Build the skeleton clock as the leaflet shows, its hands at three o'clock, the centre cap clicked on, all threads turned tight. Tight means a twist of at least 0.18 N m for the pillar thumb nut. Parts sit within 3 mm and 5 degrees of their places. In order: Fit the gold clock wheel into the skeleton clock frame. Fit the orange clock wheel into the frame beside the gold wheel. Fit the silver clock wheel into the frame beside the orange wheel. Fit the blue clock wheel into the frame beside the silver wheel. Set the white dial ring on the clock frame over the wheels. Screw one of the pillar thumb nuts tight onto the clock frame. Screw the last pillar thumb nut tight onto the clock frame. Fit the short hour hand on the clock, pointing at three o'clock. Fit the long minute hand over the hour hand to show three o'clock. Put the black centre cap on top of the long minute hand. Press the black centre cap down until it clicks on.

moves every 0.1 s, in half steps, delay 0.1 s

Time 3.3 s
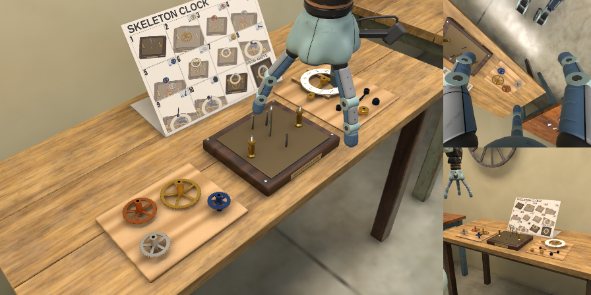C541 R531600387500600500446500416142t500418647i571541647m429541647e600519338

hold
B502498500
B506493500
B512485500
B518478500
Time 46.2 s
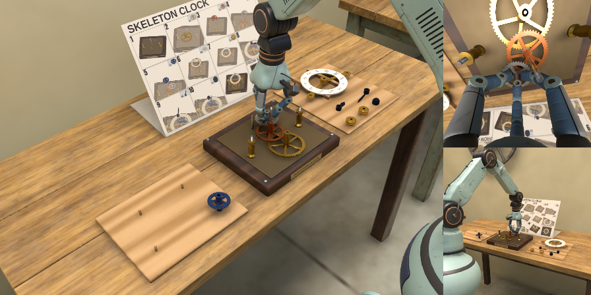C541 R523672479497600498400497498020t500481646i515509647m485509647e559550427

R500490500
R500478500t500498500i501501500m499501500
R500458498
R497440493500498500500t500497500i502501500m498501500
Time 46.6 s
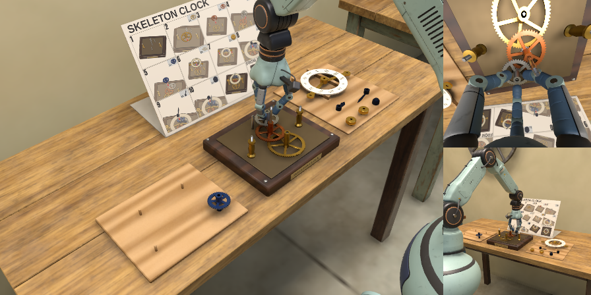C541 R523667479497600498400497498025t500480647i518510647m482510647e560548425

R491430480500492500500i502501500
R482432462500484498500
R472448440500476498500
R465464423502470500500
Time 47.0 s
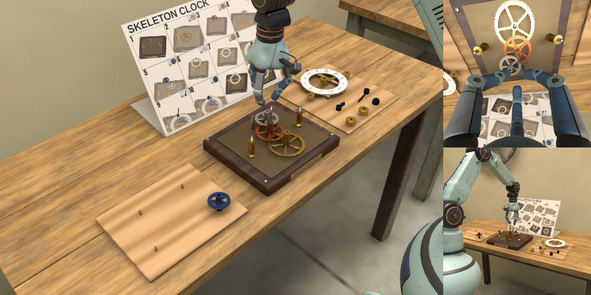C541 R520654474497600499401497489028t500478647i519511647m481511647e563542418

R462480416502466500500
R460492414500466498500
R458504413500466498500
R460512414500466498500
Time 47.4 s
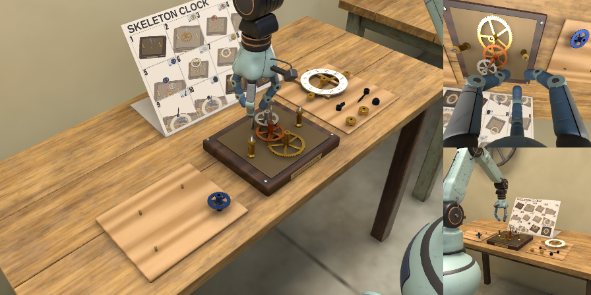C541 R512651455498600500406498465028t500478647i519511647m481511647e563536408

R460516414500464500500
R460518414500464500500
R462524416498466500500
R462528416498468500500
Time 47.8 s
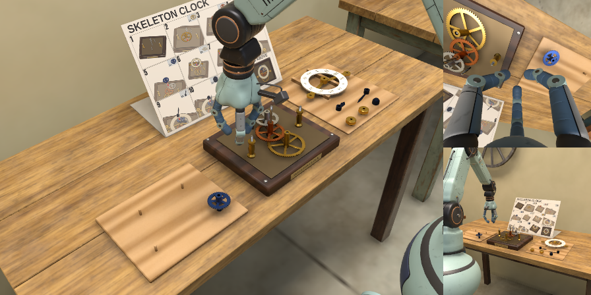C541 R502655434499600500421499439028t500478647i519511647m481511647e558535400

R465530423500470500500
R469530434500474500500
R475528445500478500500
R483524460500484500500
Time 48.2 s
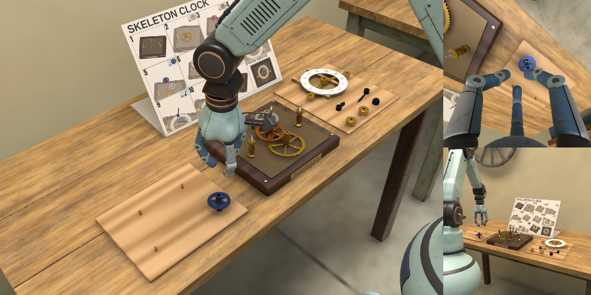C541 R496661420500600500434500425028t500478647i519511647m481511647e554537397

R488520476500490500500
R494516489
R497508495498498500500
R500502498
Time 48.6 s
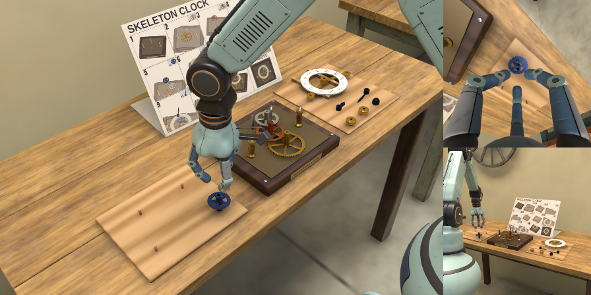C541 R493665416500600500439500421028t500478647i519511647m481511647e550539395

hold
hold
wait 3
R500512500
R500522500
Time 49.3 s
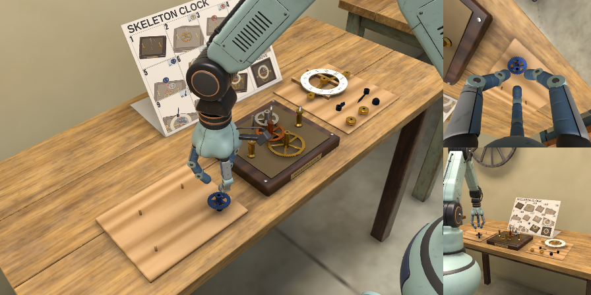C541 R494665415500600500439500421028t500478647i519511647m481511647e550539396

R498532500
R498536500
R500538500
R500534500
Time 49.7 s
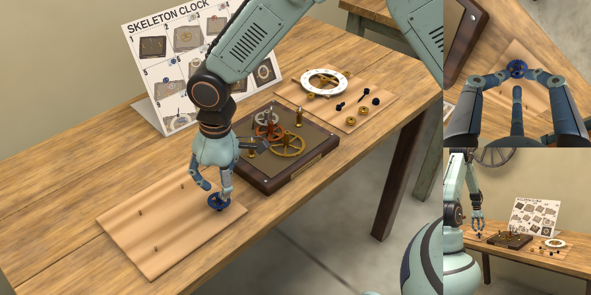C541 R493672415500600500439500421028t500478647i519511647m481511647e545543397

R500524500
R500516500
R500508500
R500504500
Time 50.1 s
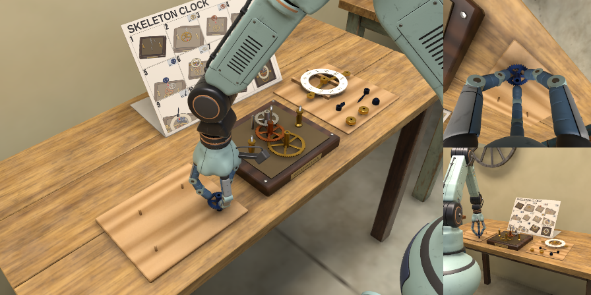C541 R493677415500600500439500421028t500478647i519511647m481511647e543545398

hold
Rt500506500i495497500m505497500
hold
Rt500506500i495497500m505497500
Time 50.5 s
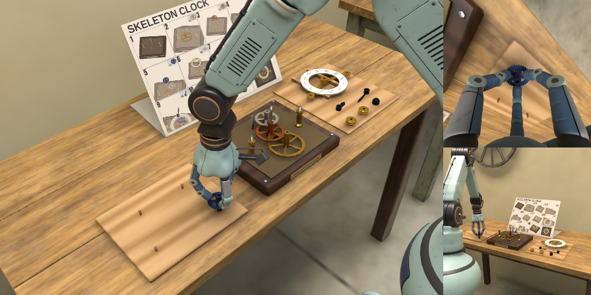C541 R493677415500600500439500421024t500481647i517510647m483510647e543546398

Rt500506500i495497500m505497500
Rt500506500i495497500m505497500
Rt500506500i495497500m505497500
Rt500501499i498499499m505497499
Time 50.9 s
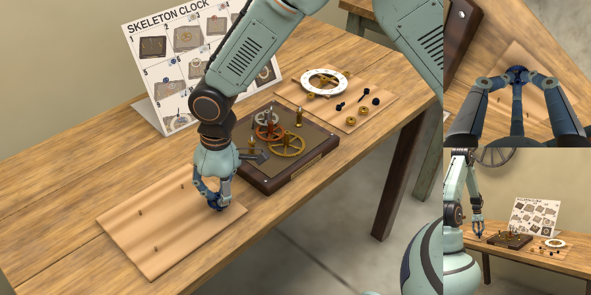C541 R493677415500600500439500421011t500488648i512507648m488507648e543545398

Rt500504498i494497497m505497497
Rt500508495i489494493m509495494
hold
Ri490494494
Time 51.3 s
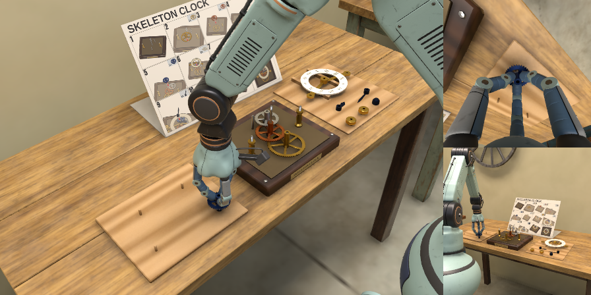C541 R493677415500600500439500421009t500489647i511507647m489506647e543546398

Rt500507497
hold
Rm509496495
hold
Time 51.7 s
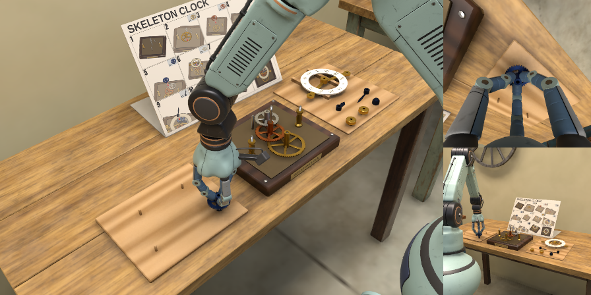C541 R493677415500600500439500421008t500489647i511507647m489506646e543546398

R500498500t500508496i489493494m510495495
R500490500
R500476500
R501454504t500509496
